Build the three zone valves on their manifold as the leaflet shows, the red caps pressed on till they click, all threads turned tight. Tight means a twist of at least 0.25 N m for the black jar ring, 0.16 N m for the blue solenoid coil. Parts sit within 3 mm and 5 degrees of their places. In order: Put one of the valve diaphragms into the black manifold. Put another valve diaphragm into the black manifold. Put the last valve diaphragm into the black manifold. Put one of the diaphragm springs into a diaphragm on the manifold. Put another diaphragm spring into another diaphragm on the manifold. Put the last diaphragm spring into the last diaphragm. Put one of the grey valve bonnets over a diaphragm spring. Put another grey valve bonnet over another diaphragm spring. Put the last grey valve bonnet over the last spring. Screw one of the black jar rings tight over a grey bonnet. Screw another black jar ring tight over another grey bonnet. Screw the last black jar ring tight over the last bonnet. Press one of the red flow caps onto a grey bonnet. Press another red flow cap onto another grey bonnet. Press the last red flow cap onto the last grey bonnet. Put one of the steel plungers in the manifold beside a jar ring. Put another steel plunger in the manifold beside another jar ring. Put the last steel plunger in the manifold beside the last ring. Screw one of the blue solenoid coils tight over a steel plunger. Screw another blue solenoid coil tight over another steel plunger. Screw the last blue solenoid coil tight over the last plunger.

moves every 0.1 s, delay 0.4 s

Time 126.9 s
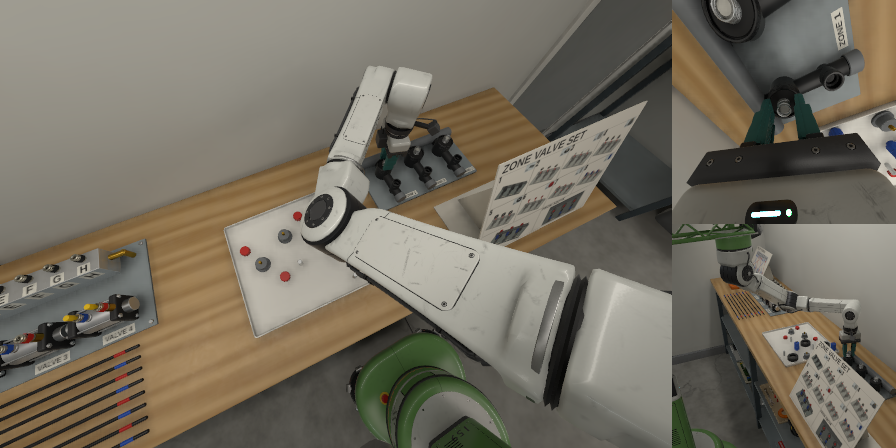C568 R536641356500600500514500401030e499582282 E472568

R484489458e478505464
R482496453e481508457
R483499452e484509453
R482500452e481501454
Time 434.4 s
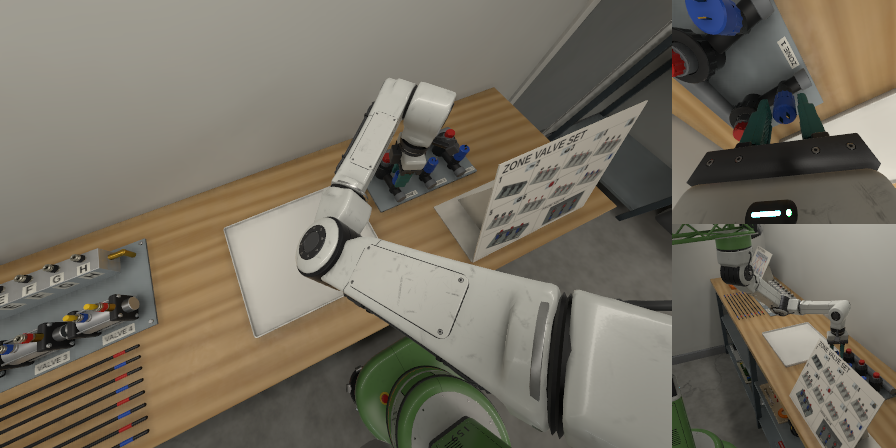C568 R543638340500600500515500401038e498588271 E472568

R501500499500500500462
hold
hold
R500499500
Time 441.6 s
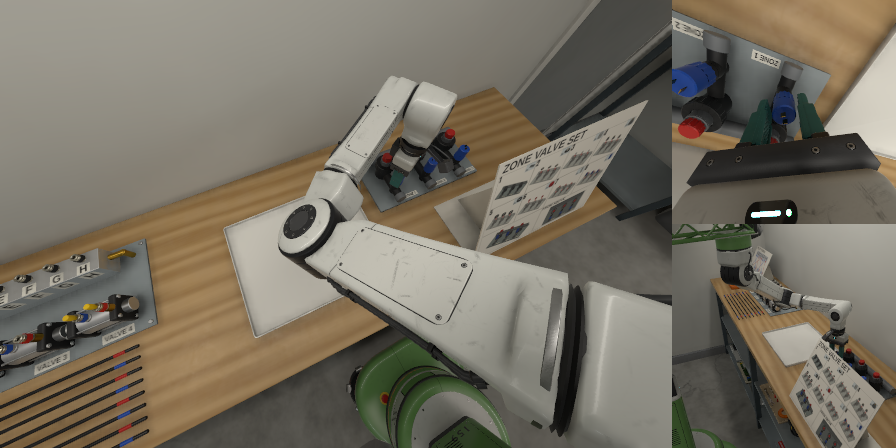C568 R543639340500600500451500413038e492580275 E472568

hold
hold
R500500500500500500462
hold
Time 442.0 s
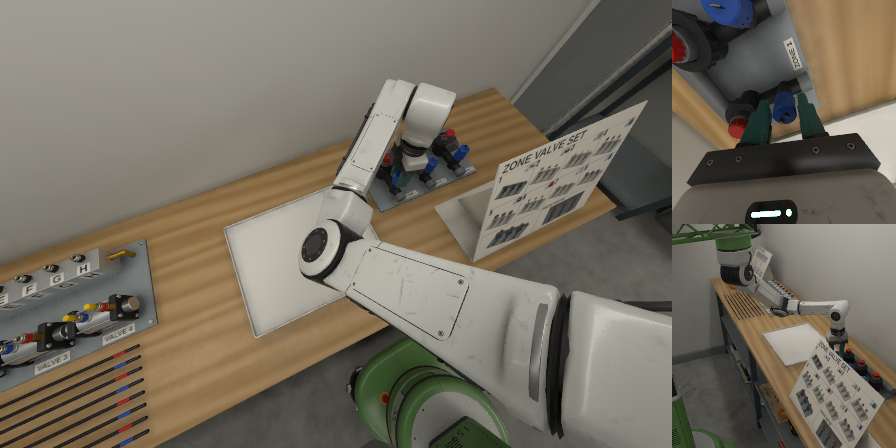C568 R543639340500600500526500403038e499589271 E472568

hold
R500499500
hold
hold
hold
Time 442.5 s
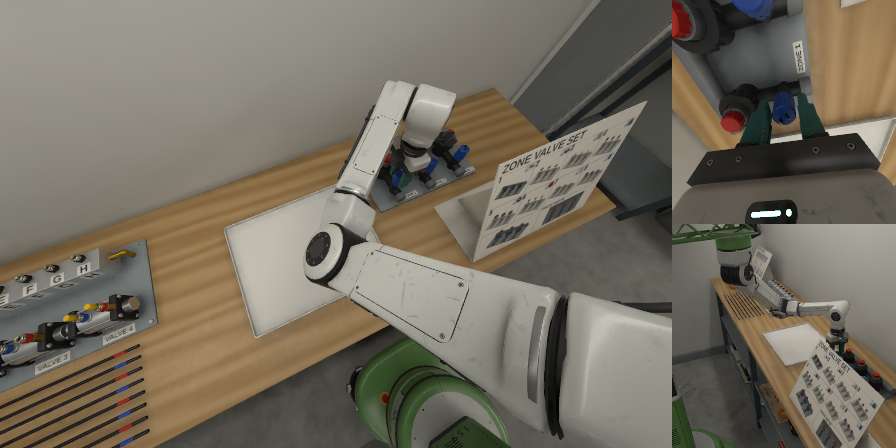C568 R543639340500600500536500407038e499590271 E472568

hold
R500499500500522500500
R500499500500544500500
R500499500500553500500e483478511
R500499500500554501500
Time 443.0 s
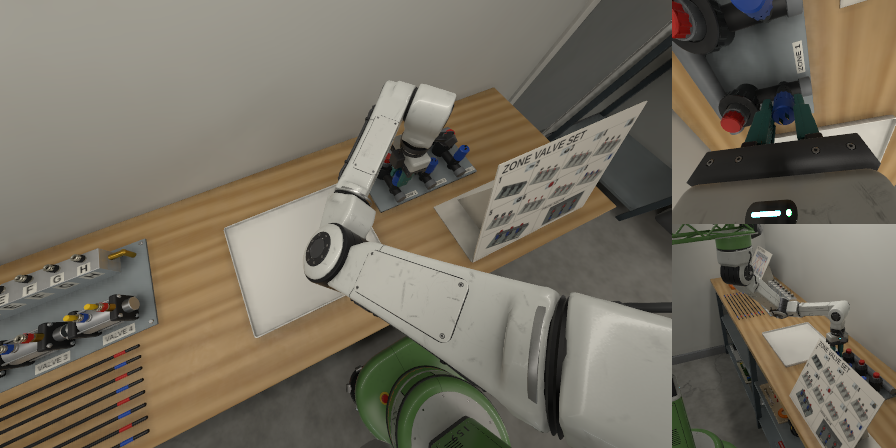C568 R543639340500600500536500407029e499590271 E472568

R500499500500554501500
R500499500500554500500e488478511
R500499501500554500500
R500499501500554501500
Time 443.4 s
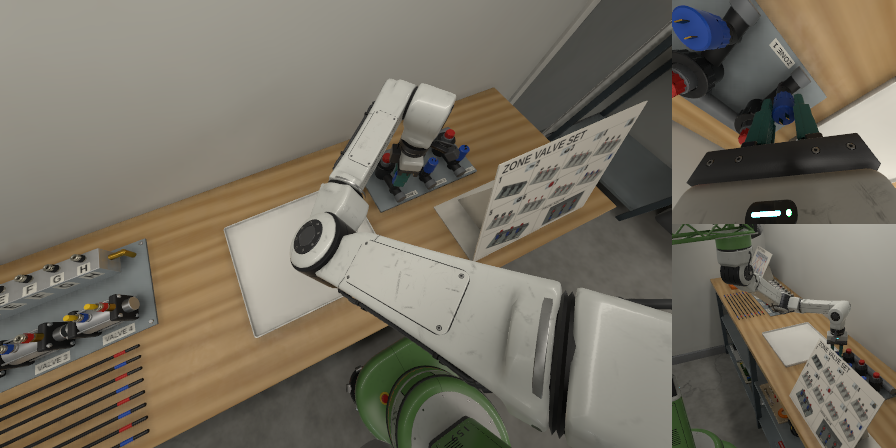C568 R543639340500600500479500402029e495585273 E472568

R500499501500554501500e491478511
R500499501500554500500
R500499501500554500500
R500499501500554501500e495480511
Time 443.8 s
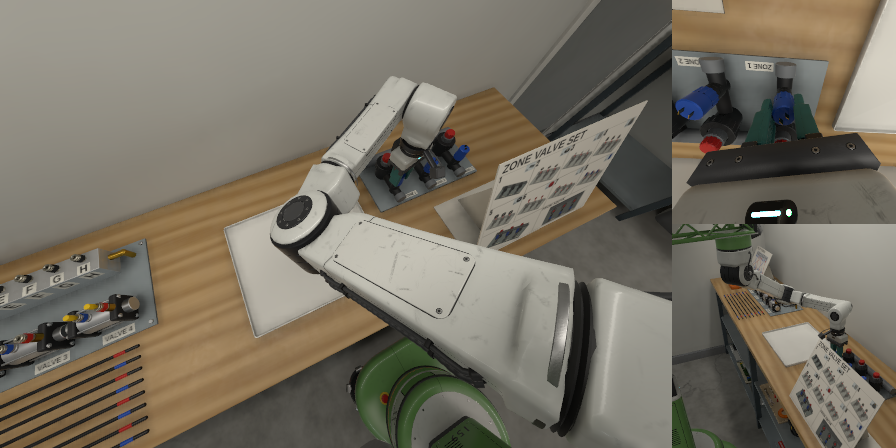C568 R543639340500600500416500446029e490576277 E472568

R500499501501554500500
R500499501501554500500e496480510
R500499501501554500500
R500499501500554501500
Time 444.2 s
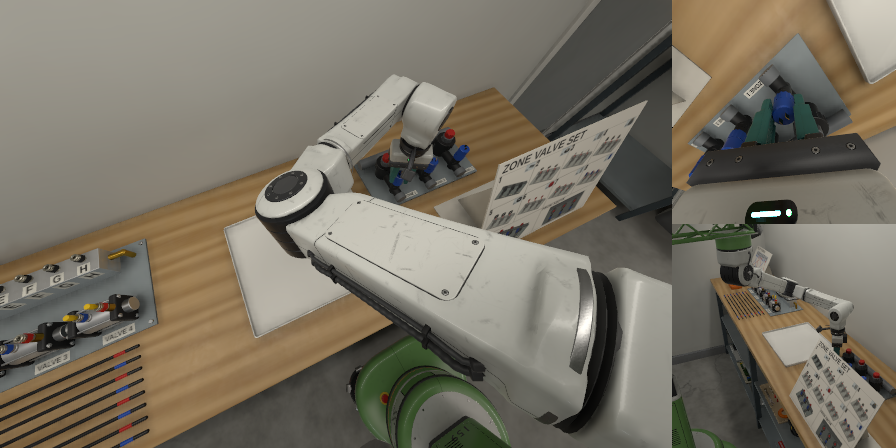C568 R543639340500600499402501521029e487568281 E472568

R500499501500554501500e499483510
R500499501501554500500
R500499500501554500500
R500499500500554500500e500484508
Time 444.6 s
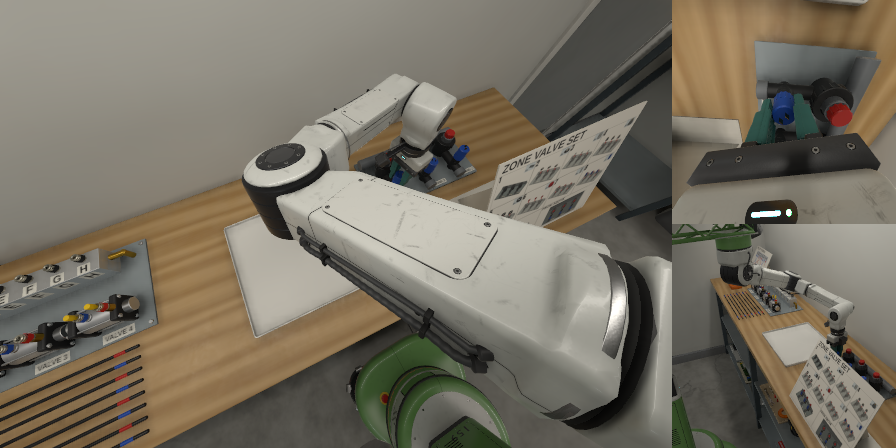C568 R543639340501600500445501583029e485560285 E472568

R500499500500555500500
R500499500500555500500
R500499500500554500500e501487507
R500499500500552500500
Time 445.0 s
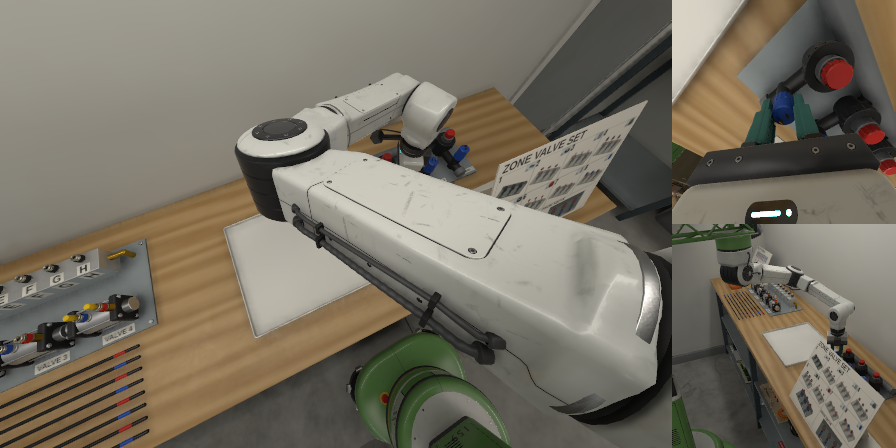C568 R543639340500600500519500598029e485554288 E472568

R500499500500543500500
R500499500500533500500
R500499500500529500500e501493504
R500499500500528500500
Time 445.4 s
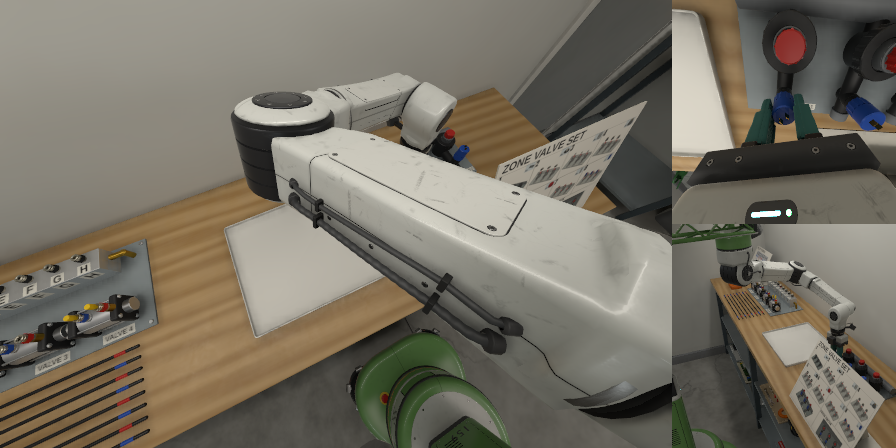C568 R543639340500600500583500556029e485549291 E472568

R500499500500527500500
R500499499500525500500
R500499499500517500500
hold
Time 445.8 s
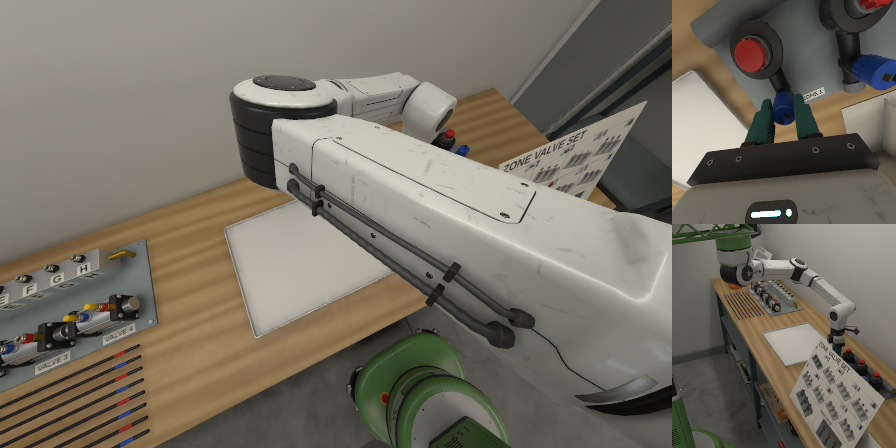C568 R543639340500600500599500511030e485546293 E472568

hold
hold
R500500500500501500511
hold
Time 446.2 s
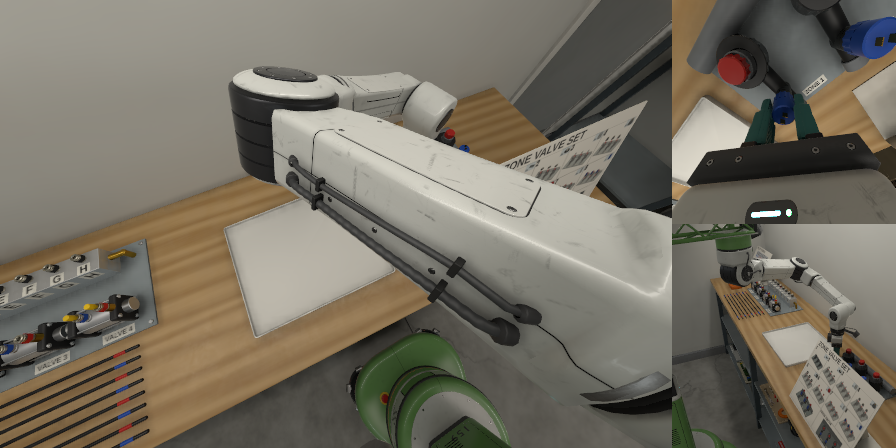C568 R543639340500600500599500483029e486544294 E472568

hold
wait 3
R500495500
R500488500e498490501
R500480500e497485501
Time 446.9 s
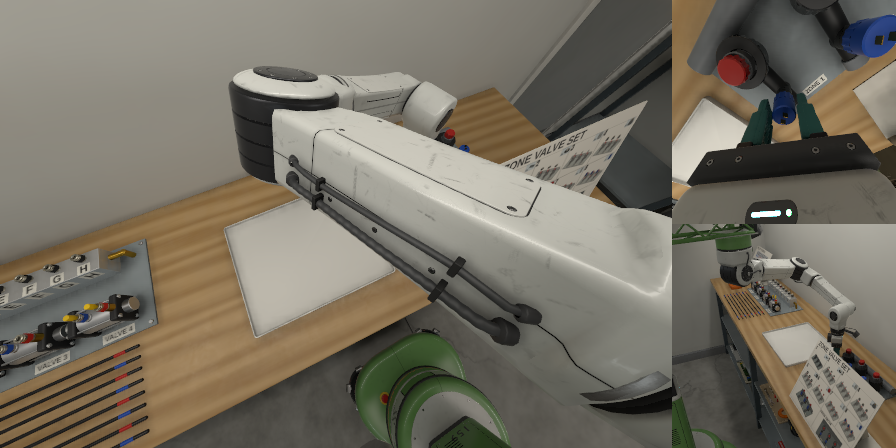C568 R543639340500600500598500483040e486544294 E472568

R501475499e496483500
R500470500500500500540
R500466500500500500540
R500467500500500500540
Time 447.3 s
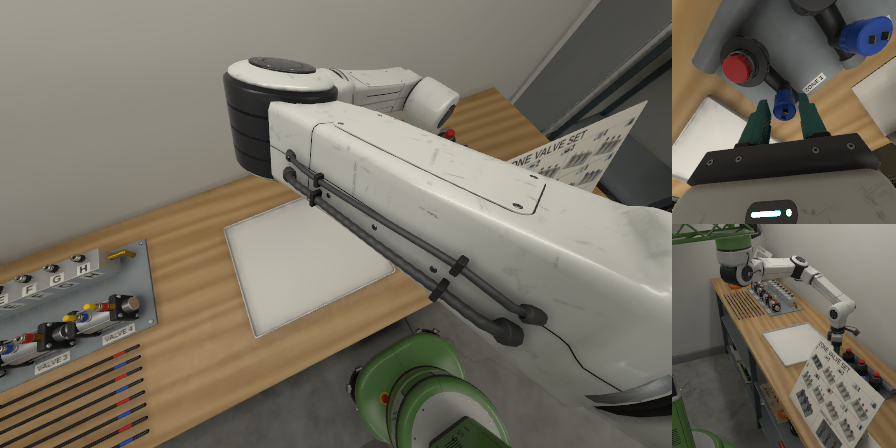C568 R543636340500600500598500482040e485542294 E472568

R500471500500500500540
R500481500500500500540
R500491500500500500540
hold
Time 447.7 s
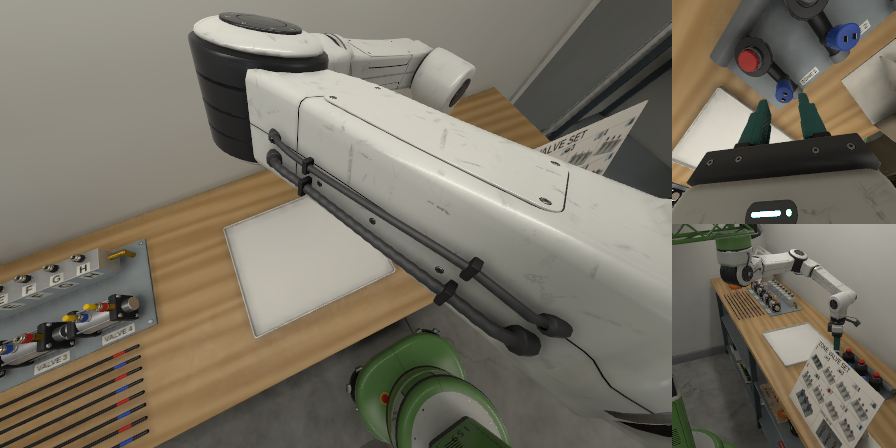C568 R543623340500600500598500482040e483535293 E472568

hold
hold
hold
hold
